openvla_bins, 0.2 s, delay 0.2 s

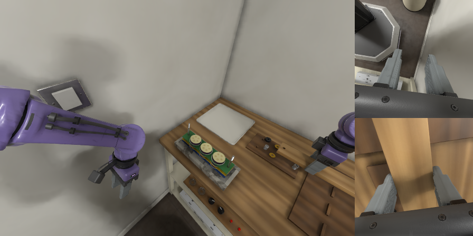R 511 175 511, 1 73 68, -72 48 -50, 58. L -193 237 457, -27 87 40, -74 -46 49, 39. Base. Head -3 43. Camera 1447, 0 -73 -68

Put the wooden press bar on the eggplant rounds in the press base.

86 112 130 128 129 130 129 128 128 128 128 128 128 106 128 128 128 128 128
